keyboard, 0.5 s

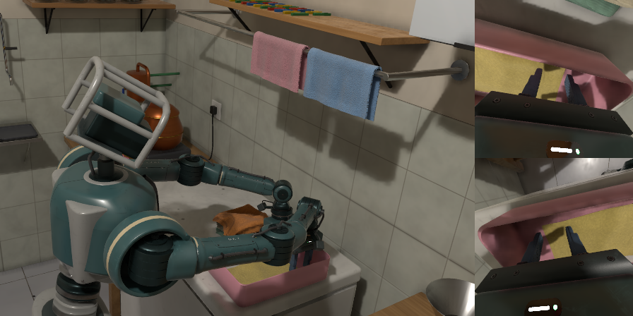R 262 891 1279, -2 100 1, -84 -1 -54, 46. L 207 893 1359, 6 99 -14, 85 3 53, 45. Base. Camera 927, 3 39 92, 100 -8 0

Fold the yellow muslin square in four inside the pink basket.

R> d1 f10 L> f9
